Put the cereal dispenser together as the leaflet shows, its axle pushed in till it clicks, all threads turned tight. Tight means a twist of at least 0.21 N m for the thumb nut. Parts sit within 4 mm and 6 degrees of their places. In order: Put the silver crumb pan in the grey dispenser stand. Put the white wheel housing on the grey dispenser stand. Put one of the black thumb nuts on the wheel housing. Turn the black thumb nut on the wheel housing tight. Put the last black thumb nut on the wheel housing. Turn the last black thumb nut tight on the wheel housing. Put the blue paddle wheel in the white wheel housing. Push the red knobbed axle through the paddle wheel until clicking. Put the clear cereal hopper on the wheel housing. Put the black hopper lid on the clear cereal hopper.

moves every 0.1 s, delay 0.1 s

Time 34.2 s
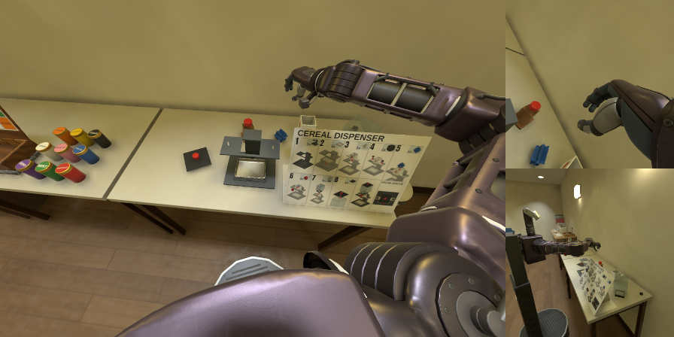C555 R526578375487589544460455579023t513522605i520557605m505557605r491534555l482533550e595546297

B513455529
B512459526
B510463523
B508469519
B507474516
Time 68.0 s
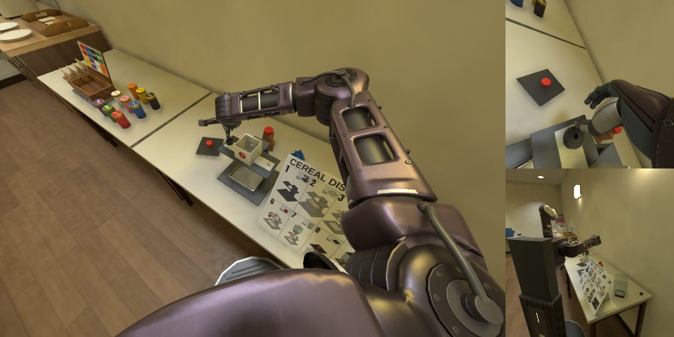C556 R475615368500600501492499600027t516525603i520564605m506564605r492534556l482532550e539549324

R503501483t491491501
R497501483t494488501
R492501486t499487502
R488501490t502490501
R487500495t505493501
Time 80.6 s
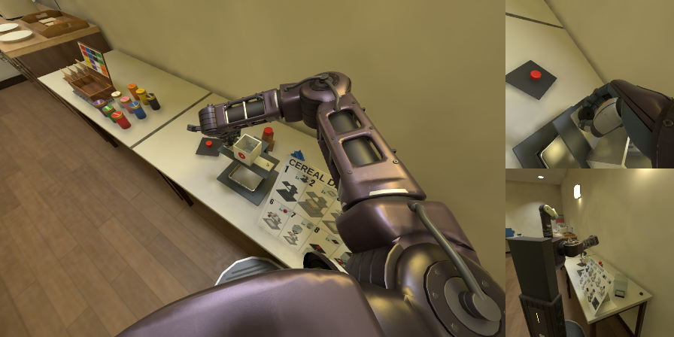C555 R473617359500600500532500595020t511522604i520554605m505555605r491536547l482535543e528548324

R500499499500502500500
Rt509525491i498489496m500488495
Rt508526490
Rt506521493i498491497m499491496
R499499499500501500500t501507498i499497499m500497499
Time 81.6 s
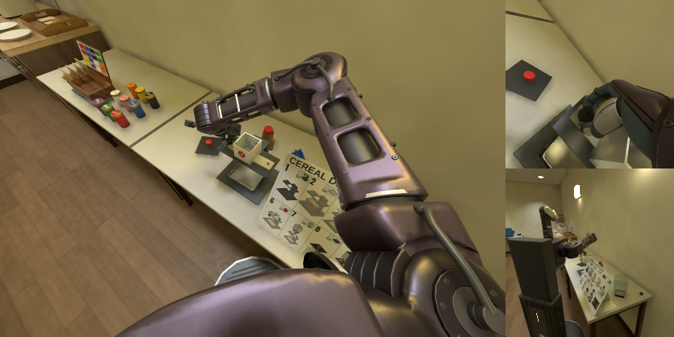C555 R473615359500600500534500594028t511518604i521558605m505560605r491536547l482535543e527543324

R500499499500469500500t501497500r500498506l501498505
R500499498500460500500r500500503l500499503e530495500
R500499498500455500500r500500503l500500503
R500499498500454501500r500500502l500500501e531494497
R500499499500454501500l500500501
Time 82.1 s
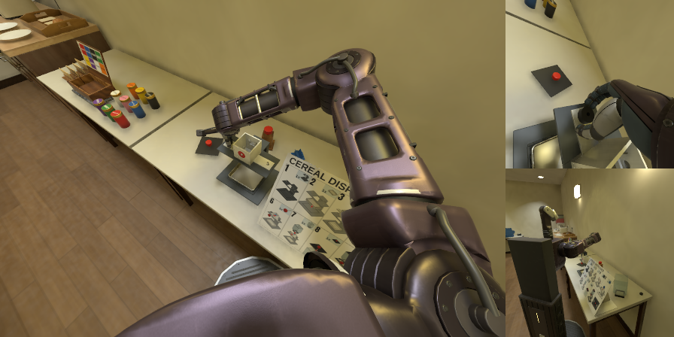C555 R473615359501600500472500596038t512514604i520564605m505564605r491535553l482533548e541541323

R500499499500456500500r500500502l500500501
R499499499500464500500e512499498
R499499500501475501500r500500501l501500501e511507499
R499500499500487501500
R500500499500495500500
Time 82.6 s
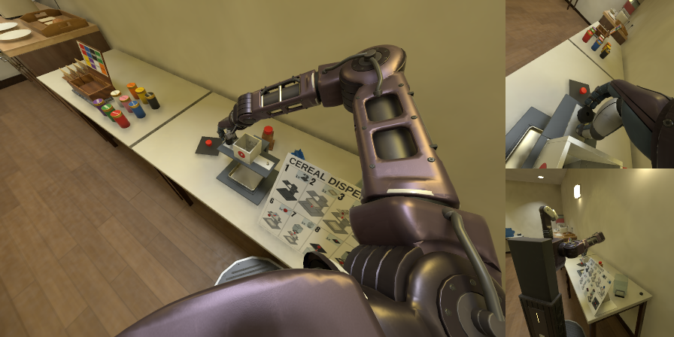C555 R473615359500600500421500562038t512514604i520564605m505564605r491534555l482533550e548542322

hold
hold
Rt501506500i500495500m500494500
R499499498t501512500i500489500m500488500
Rt500507500i500494500m500493500
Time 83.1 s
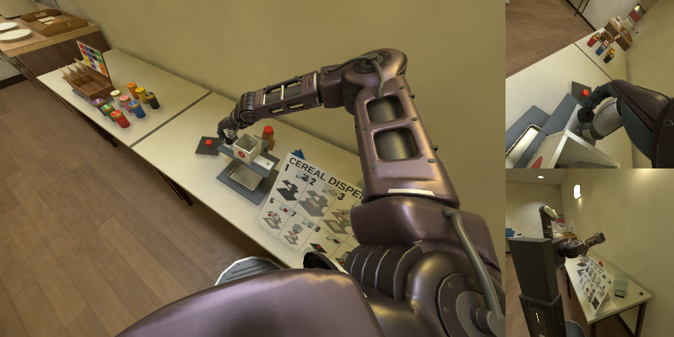C555 R473615359500600500420500560028t513519604i520560605m505560605r491534555l482533550e548542322

Rt501509498i499496499m500497498r500500499
R499499499500499500500t502521493i499493497m499493496r500500498l500500498
Rt504533486i498486495m499487494
R498499499500501500500t504533485i498485495m499486494r500500498
R498499499500508500500t504534484i498483494m500484494r500500498l501500498
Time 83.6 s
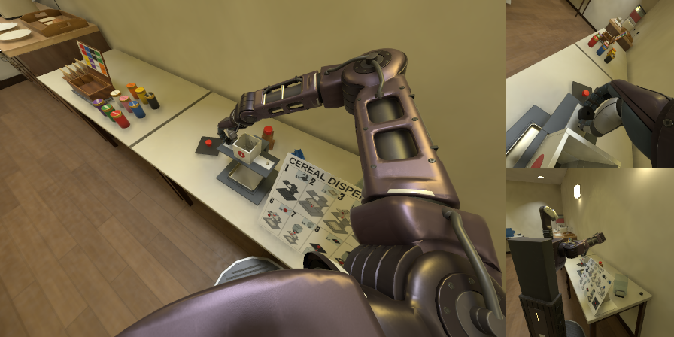C555 R473615359500600500420500560020t512523604i520556604m505556604r491534553l482533548e548542322

R498499499500514500500i498482494r500500498
R498499500500517500500t506534484r500500498l501501498
R499499500500519500500t508534484i498484495m499484493r500500498l500500498
R499499500501519500500
R499499500501518500500r500500498l500500498
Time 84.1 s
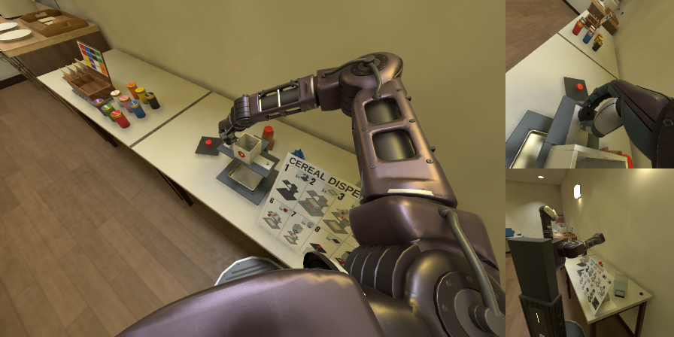C555 R473615359500600500440500580020t508523604i521554605m507556604r492534550l482533545e547543323

R499499500500518500500t511533485i497487495r500501498
R499499500500519500500t510532486m498485494e491499501
R499499500500519500500t511531487i497489496m498486494r500501498l500501499
R500499500500518499500t511530487
R500499500500518499500
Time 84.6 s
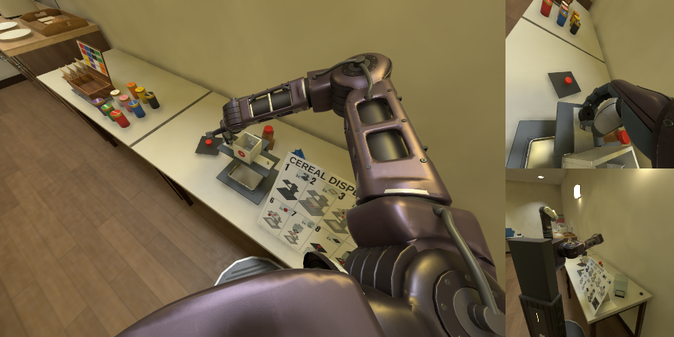C555 R473614359500600500468500595019t509523604i521554604m505556604r492535548l482534543e542544324

R500499500501519500500
R500499500501519500500
R500499500500518500500t512530487r500501499
R500499500500514499500
R500499500500510499500
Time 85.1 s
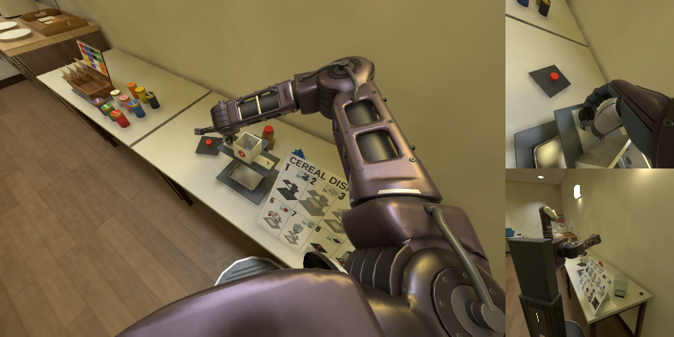C555 R473614359500600500497500600019t509523604i521553604m505556604r492536547l482535543e537545324

R501499500500507500500t514530487e494496500
R501499500500507500500
R501499500500507500500
R501499500500507500500e493497500
R501499500500507500500
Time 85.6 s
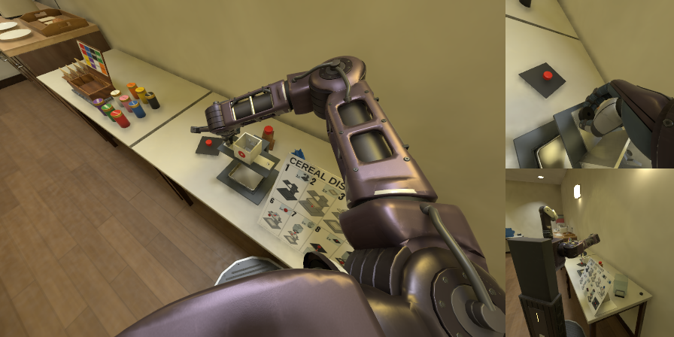C555 R473615359500600500508500600019t510523604i521553604m505556604r492536547l482535543e534545324

R501499500500507499500e492494499
R501499499500507499500
R501499499500507500500e493494499
R501499500500507500500t514530486
R501499500500508500500e492495499
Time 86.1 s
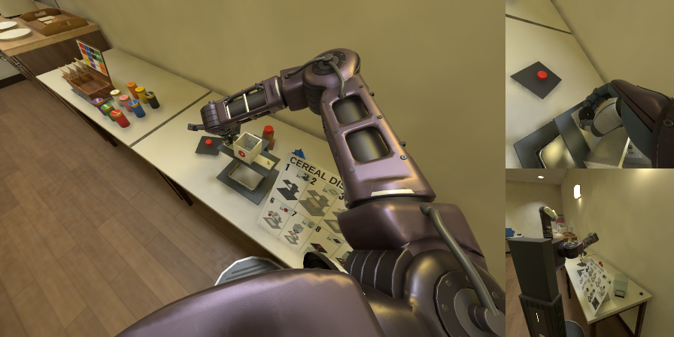C555 R473615359500600500519500598019t510523604i521553604m505557605r492536547l482535543e530542324

R501499499500512499500e485495499
R501499499500515499500e483493498
R501499500500511500500i497487495
Rt506527488m499484494
R501499496500498500500t492515493i498490496
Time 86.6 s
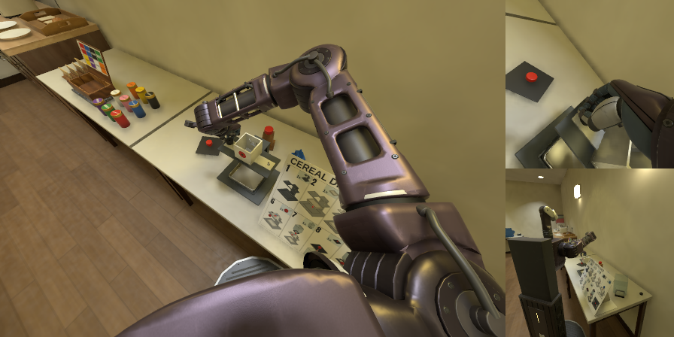C556 R474615359500600500535500594000t525545595i519549603m505553604r492536547l482535543e525540322

Rt491506499i498490497m500487495
Rm500487495
Rt492506498i499488496
Rt492508497i499487496m499485494
Rt492508496i499487495
R500499498500500500500t492505498i499488496m500486494
Rt492506497i498487495
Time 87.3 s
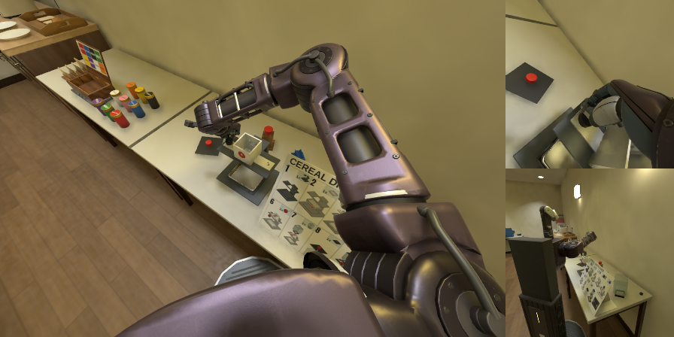C556 R473615359500600501533499595000t525546597i519549605m505552605r492536547l482535543e525540322

Rm499486494
Rt492508496m498487494
hold
R500499498500500500500
hold
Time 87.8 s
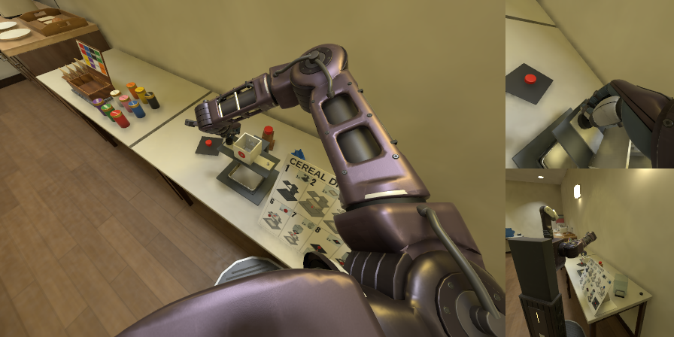C556 R473615360499600501533499594000t524545598i518548604m504550605r492536547l482535543e525540323

R499499497t493509496
Rt493508495i499489496
Rt495508495
R498500494t495502498i499493498m500493496r500500501
R498500490499499499500t493487503i501504501m501504499r500498503l501499503
R498500490498499499500t491472505i501515501m501514500r500498504l501498504
R498500491t490467506i501516501m501515500r500498507l500499506
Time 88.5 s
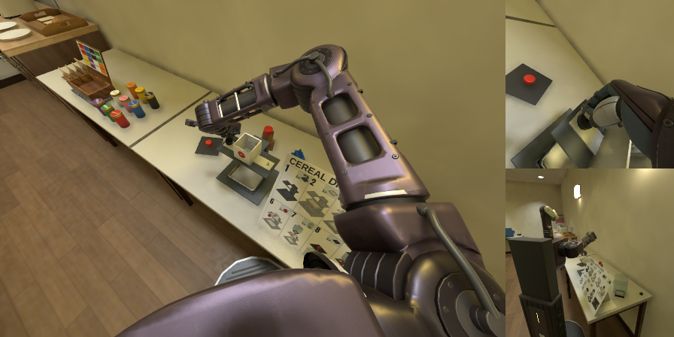C556 R473615360500600501533499594000t523546596i517551605m505551604r492535549l482534544e525541322

R498499491499494500500t488462508i502513501m500513501
R499499490499488500500t486459507i501506500m500506501l500500503
R500500489499480500500t485456506i501501500
R500501489499474499500t483452503r500500501
R502502488499470499500t481453502e521496500
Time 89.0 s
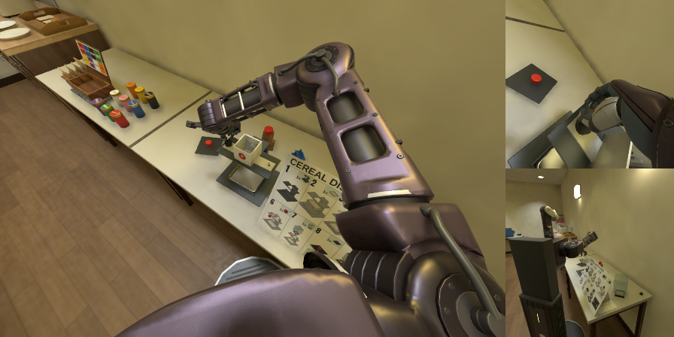C556 R473614360499600501516499599019t521534598i519565606m505565605r492533555l482533550e531539322

R503504488499469499500t479454500i501499499e523495499
R505505488499473499500t477456499
R507506489498479498500t476458498
R508506490498486498500t475460498
Rt474462497
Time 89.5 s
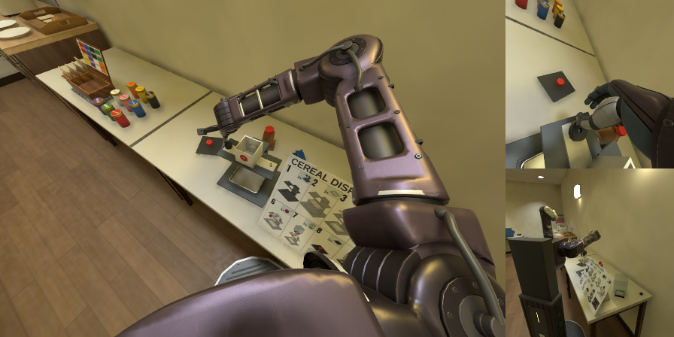C556 R472613359499600501474499597023t521529603i520564605m505565605r492533555l482533550e539537322

Rt473465496
Rt473467496
Rt474469496
R511507495t483476499i500495500m500495500
R513507495t493491502i500488500m500488500
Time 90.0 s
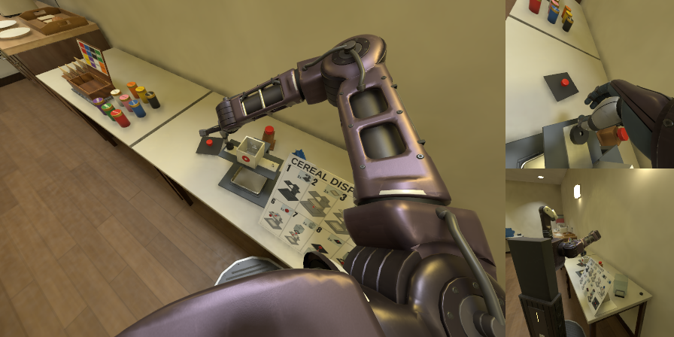C556 R472613359500600500471500596025t516527603i520564605m505565605r492533555l482533550e539537323

R515508496t496496502
R514508498t495497503i500495500m500494500
R512509499t493494503i499498500m500497500
Rt493494502i499496500m500496499
R504506497499497499500t494490503i500499500m500499500
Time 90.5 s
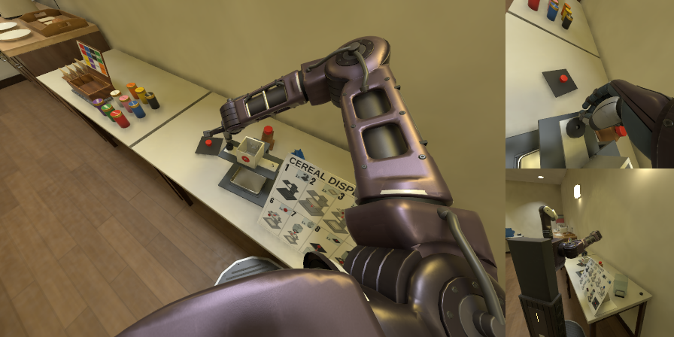C555 R475615359500600500471500596005t517536602i520553605m505553606r492533555l482533550e540538323

R501503496500498499500t495488503
R499501496500500499500t497488503
Rt499488502
R499501497t500488502
R499501497500504500500t501488502
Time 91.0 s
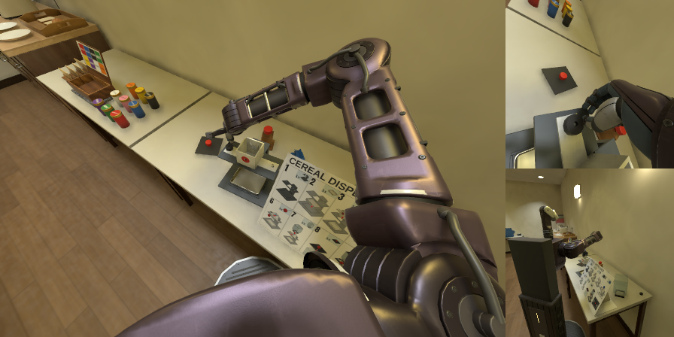C556 R476616359501600499471501596010t510530604i520553605m505552606r492533555l482533550e540538323

R500501496500512500500t502489502
R499501496500517500500t502489502
R498502496500518500500t503490502
R498502495500518500500t504490501e485502501
R497502495500518500500t505491501e485499500
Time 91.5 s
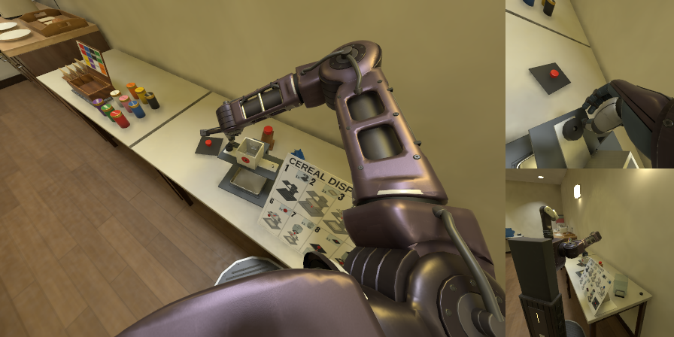C556 R476616359501600499494501600014t509526605i520553605m505552606r492533555l482533550e535539323

R496502495500518500500t507491501
R496501495500519500500
R496501496500519500500t510491502
R498499499500494500500t511491502
Rt510491502
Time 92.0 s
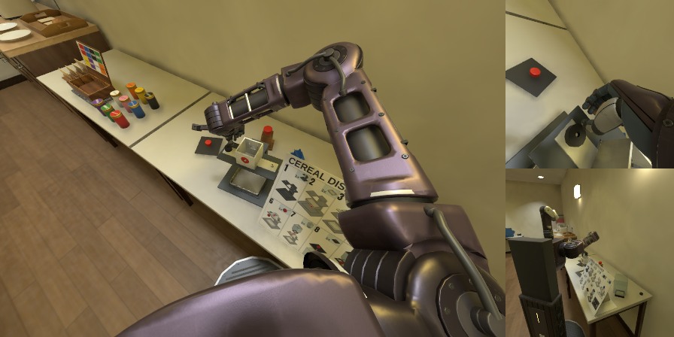C556 R476615359500600499524501597014t510526604i520553605m505552606r492533555l482533550e531540323

Rt508492501
R498501497t505494501
Rt503495501
Rt502496501
R499499499500500500500t501497500
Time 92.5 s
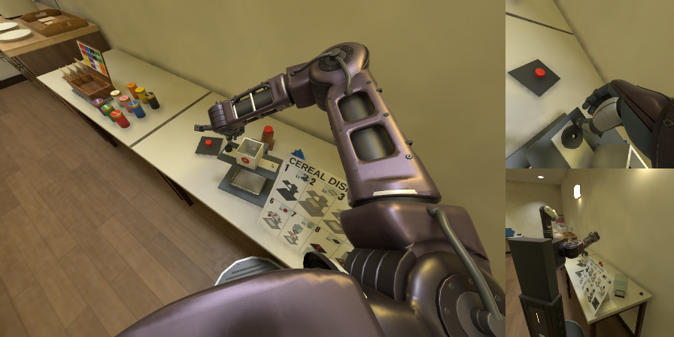C555 R476615360500600499512501599017t516523605i520553605m505552606r492533555l482533550e533540323

hold
Rt500499500
Rt498500500
R500500498t498499500i500502500m500502500
R500501498t497488499i500512500m500512500
R499501497t498486499
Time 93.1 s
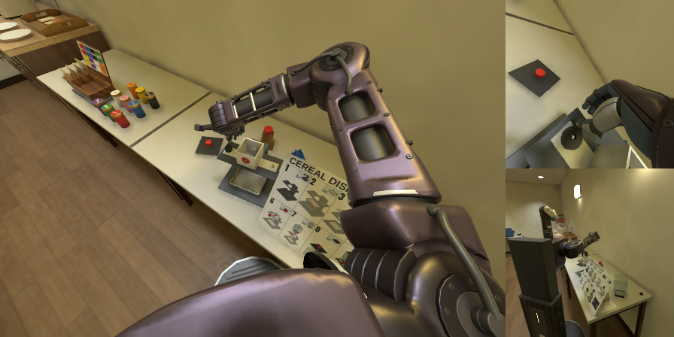C555 R477615360500600499512501599019t515522605i520554605m505553606r492533555l482533550e533540324

Rt497485499
R498501496500498499500t497485499
Rt497485499
R499501495500499500500t497485499
R500497495500500500500t496484500
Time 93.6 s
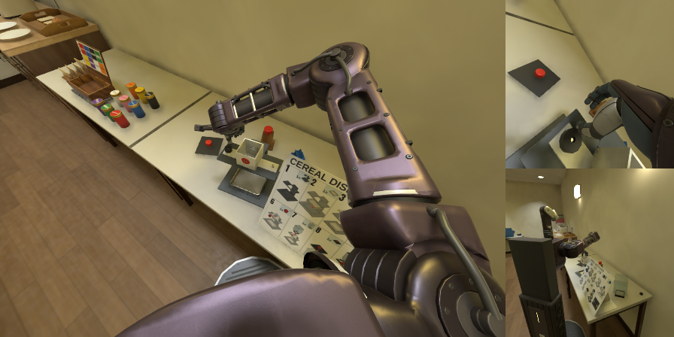C556 R476615360500600499511500599034t514518603i520564605m505564606r492533555l482533550e533540323

R500491495
R499483495t497485501
R498476496
R497468497
R499462499t502506501e503477495
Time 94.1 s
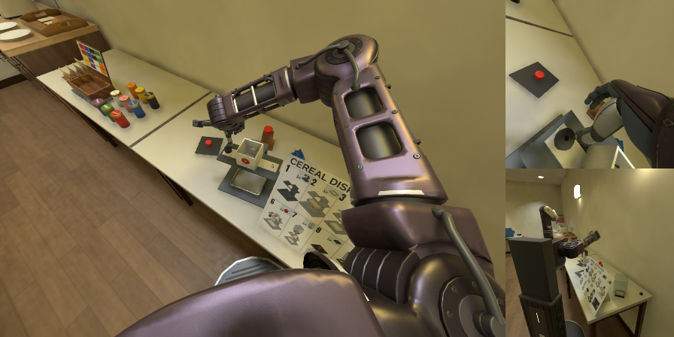C555 R477608359500600499511501599049t510503604i520565605m505564606r492533555l482533550e535535323

R500463500t502511501e503474493
R500469499e500474492
R499481498t501507500e498481494
R498491499
hold
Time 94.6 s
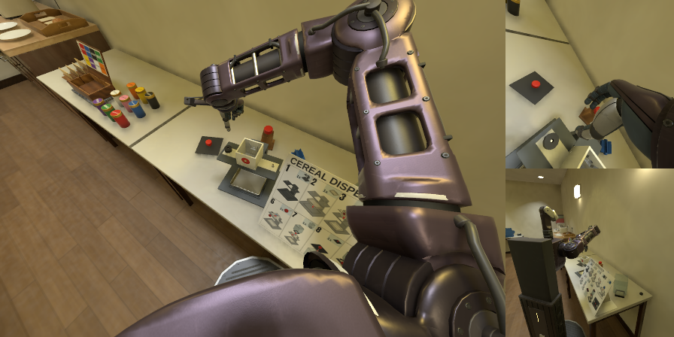C555 R477593359500600499511501599039t512513605i520565605m505564606r492533555l482533550e535524320

R499500499
hold
R499501498500499500500
R497507498500493500500
R496514498500485500500
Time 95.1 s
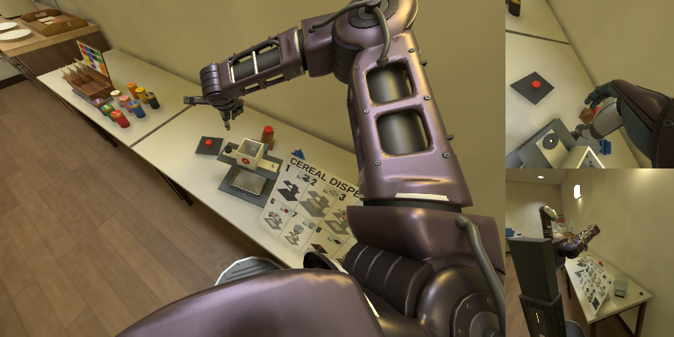C555 R476594359500600499508501600038t512514605i520565605m505564606r492533555l482533550e536525320

R494524499501477500500
R494530499501474501500
R495529498500479501500e507516504
R496524498500486500500
R496519498501492500500
